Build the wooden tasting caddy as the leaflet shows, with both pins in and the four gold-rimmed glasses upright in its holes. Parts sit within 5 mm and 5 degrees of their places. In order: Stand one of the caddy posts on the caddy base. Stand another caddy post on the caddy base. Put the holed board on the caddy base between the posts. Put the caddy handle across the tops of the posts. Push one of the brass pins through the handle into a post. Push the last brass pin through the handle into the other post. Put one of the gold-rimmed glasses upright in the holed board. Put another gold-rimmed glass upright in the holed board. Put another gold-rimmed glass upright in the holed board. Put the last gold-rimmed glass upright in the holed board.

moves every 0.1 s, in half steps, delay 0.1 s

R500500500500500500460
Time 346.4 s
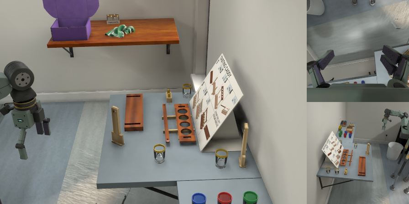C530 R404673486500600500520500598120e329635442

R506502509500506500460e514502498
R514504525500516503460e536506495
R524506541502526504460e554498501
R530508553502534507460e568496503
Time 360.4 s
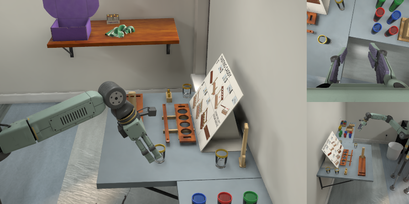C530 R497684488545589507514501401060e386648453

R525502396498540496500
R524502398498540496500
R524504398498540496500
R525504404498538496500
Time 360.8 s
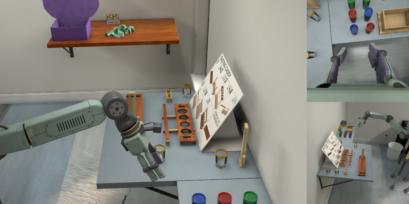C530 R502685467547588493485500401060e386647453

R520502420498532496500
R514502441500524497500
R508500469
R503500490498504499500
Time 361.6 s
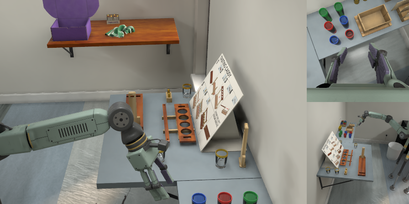C530 R505685451547587482465500406060e388647455

B515512510
B526521517
B535528523
B542534528
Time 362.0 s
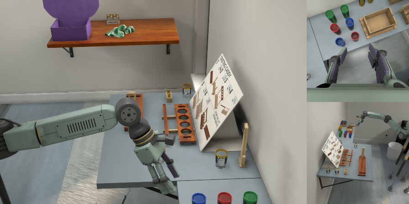C530 R516685463548586484468500405060e401647465

B547539532
B550542534
B551542535
B549540533
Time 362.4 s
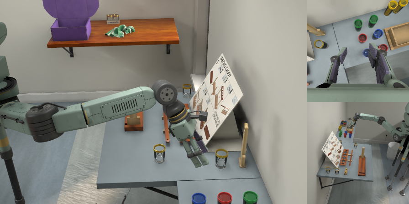C530 R544685497549587488477500403060e430647489

B545537530
B538532526
B530525521
B519516514
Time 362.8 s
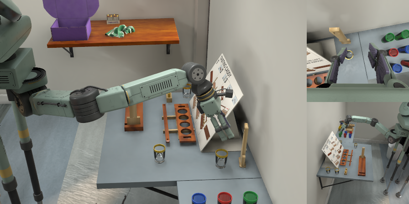C530 R566685530549587492485500401060e452647511

B508506506
hold
hold
hold
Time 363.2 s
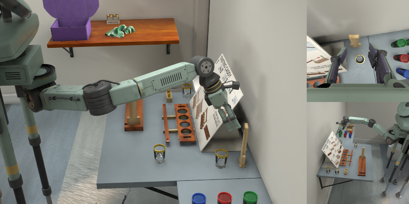C530 R570685536550587493486500401060e454647514

hold
hold
hold
R521500506
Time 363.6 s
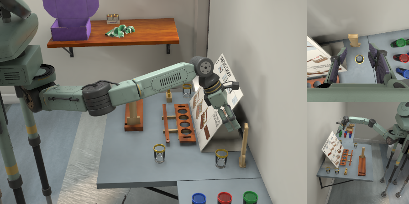C530 R570685536550587493486500401060e454647514

R543500510
R550500513
R543500510500500500500
R525498506
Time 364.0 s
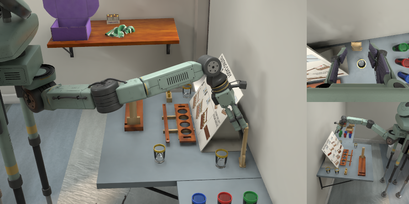C530 R578685538549587494487500401060e462649523

R513500502
hold
hold
hold
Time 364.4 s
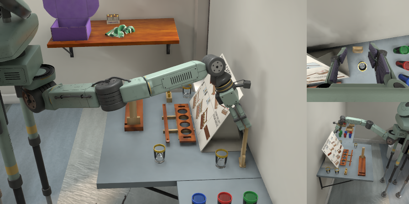C530 R580685539549587493487500401060e463649525

R504520501500500500490
R507542500
R510564500
R511566498501500498490
R508560499
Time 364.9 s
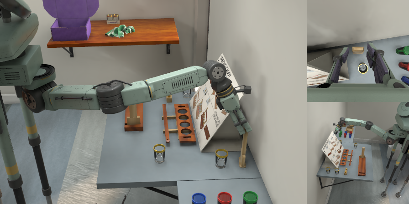C530 R582694539549587494487500401049e464654524

R504552498
R502542501
R500536500
R500520500
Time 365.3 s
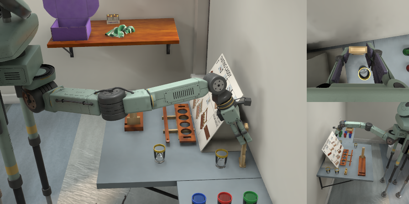C530 R583704539550586494487501401044e464659523

hold
R500500500
R500500500500500500478
hold
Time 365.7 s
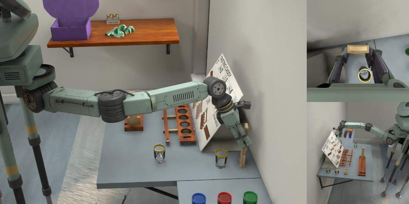C530 R583706539550586494487501401044e464659522

hold
hold
hold
hold
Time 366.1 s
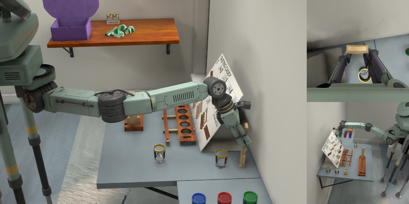C530 R583706539550586494487501401032e464659522

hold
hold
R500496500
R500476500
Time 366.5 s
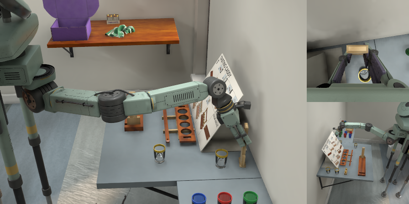C530 R583706538550586494487501401031e464659522

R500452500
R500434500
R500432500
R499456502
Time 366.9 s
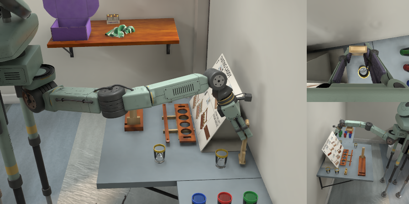C530 R582694539550586494487501401032e464654524

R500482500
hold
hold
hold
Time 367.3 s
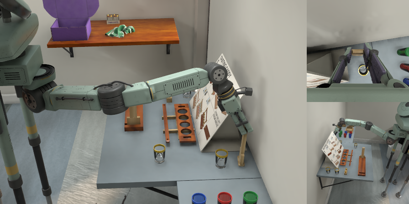C530 R583692539550586494487501401031e464653525

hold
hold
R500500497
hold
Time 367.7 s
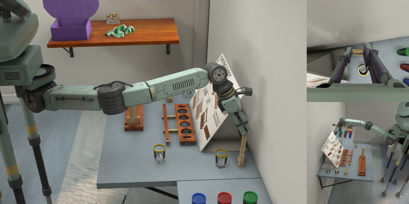C530 R583692539550586494487501401031e464653525

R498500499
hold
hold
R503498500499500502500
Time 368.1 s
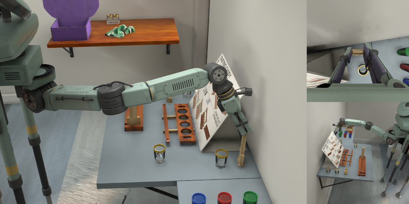C530 R582692538550586494487501401031e464653525

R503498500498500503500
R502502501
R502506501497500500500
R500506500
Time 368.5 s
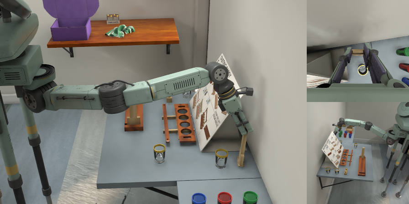C530 R583693538549587492486499401031e465653526

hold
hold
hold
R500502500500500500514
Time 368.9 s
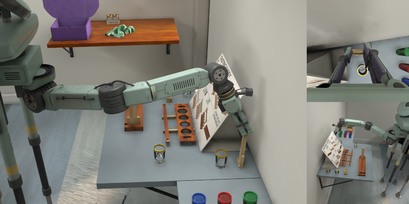C530 R583693538549587492486499401031e465653526

hold
hold
hold
hold
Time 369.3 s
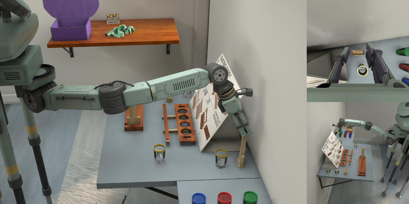C530 R583693538549587492486499401045e465653526

hold
hold
hold
hold
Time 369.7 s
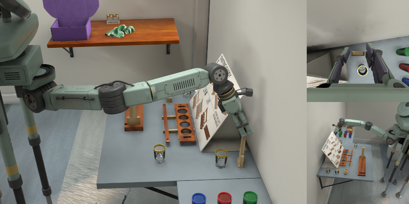C530 R583693538549587492486499401045e465653526

hold
hold
hold
hold
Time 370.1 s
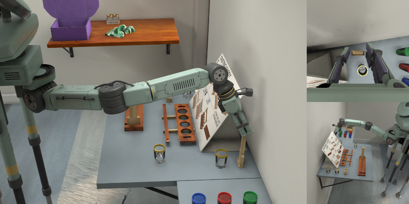C530 R583693538549587492486499401045e465653526

hold
hold
hold
hold
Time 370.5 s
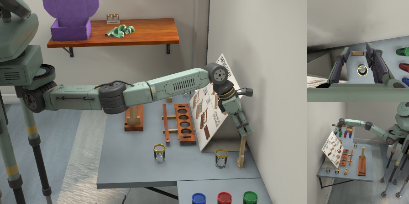C530 R583693538549587492486499401045e465653526

hold
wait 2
R500502500
R499516502
R497532500502500501500
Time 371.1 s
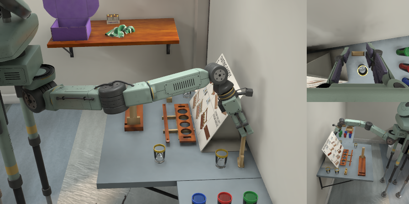C530 R583694538549587492486499401045e465654526

R494544501503500500500
R493544500
R493542500
R494538501
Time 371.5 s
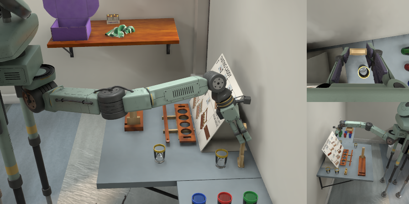C530 R581703538549587493486500401045e463658522

R497524500
hold
R500500500
R500500500501500498477
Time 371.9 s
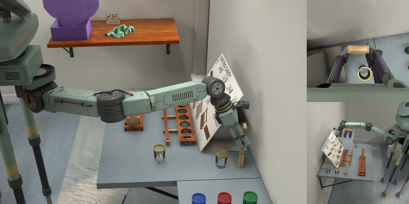C530 R581706538549587493486500401045e463659521

hold
hold
hold
hold
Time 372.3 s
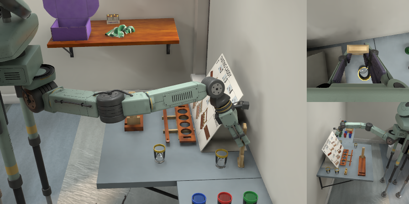C530 R581706538550586493486500401032e463659521

hold
hold
hold
R500496500
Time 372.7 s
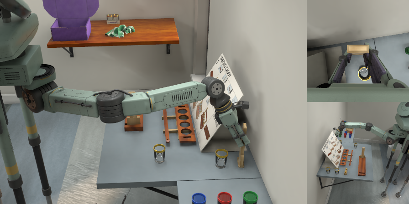C530 R581706538550586493486500401031e463659521

R500476500
R500452500
R500434500
R501432498
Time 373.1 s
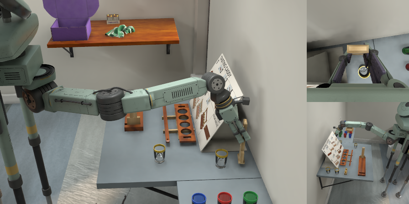C530 R581698539550586494487500401031e463655522

R500456500
hold
R500500500
hold
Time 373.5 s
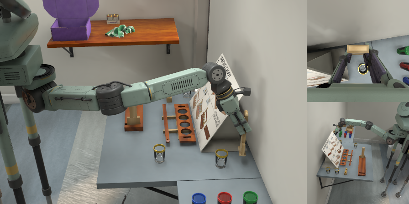C530 R581692539550586494486500401031e463653523

R497496500500498500500
R479478504500490500500
R460458510500482500500
R439434512502474501500
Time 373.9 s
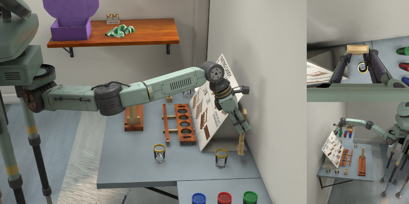C530 R577688540550586496493500400031e460651519

R426422519502468501500
R416420525502464501500
R413426532500464503500
R409440544500462503500
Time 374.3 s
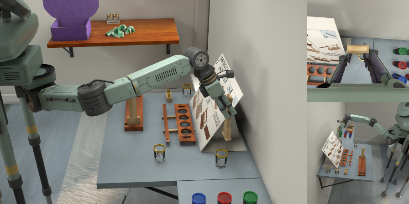C530 R561673544550586508516500401031e449644509

R408456559500462500500
R408476569500462500500
R408486576502462501500
R409494582502462504500
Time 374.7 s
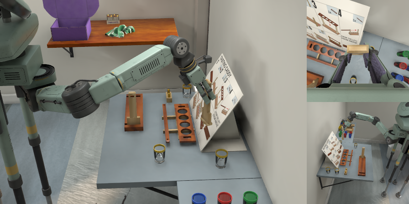C530 R542667558546586520541499409031e440642502

R410500583500464503500
R412506584502466501500
R412510587502466501500
R415512586502466501500
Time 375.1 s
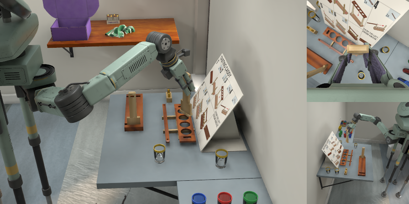C530 R525667575540586531561500421031e436644499

R416514589502466501500
R418512586502466501500
R417514588502466501500
R417514588502466501500
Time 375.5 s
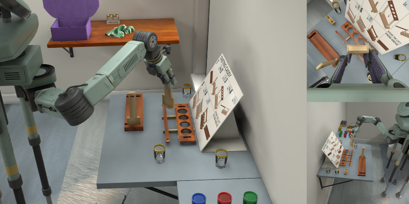C530 R508670592531586539578500438031e438646499

R417516588500468500500
R418516586499468502500
R418516586500468503500
R417516588502468501500e542512531
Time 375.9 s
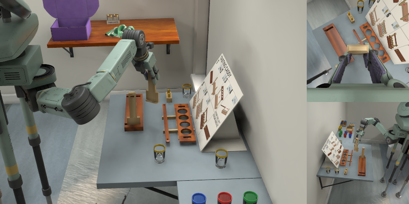C530 R491674610521587545590500457031e443646503

R418516586502468501500e544508538
R419518584502468501500
R420520587500468500500
R421522588500470500500
